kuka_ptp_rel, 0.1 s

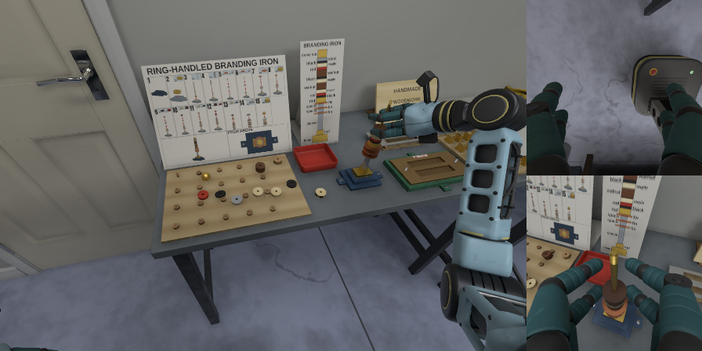R joints 24 30 25 104 55 -88 64, 572 -405 980, 80 30 -53, 35 -94 0, 23, tips 19 -20 131, 19 20 131, -19 21 131, -19 -21 131. L joints 85 114 -105 143 -105 76 -59, 251 369 789, 0 0 -100, 0 -100 0, 112, tips 19 66 131, 19 -66 131, -19 -66 131, -19 66 131. Torso joints 600. Base. Head -12 45. Camera 131 -17 1302, 69 -15 -71, -21 -98 0

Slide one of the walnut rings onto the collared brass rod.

R: GRIP(26.1)
R: SET_thumb({thumb_x 0.0, thumb_y -2.4, thumb_z 0.0})
R: SET_index({index_x 0.0, index_y 2.3, index_z 0.0})
R: SET_middle({middle_x 0.0, middle_y 2.0, middle_z 0.0})
R: SET_ring({ring_x 0.0, ring_y -2.4, ring_z 0.0})
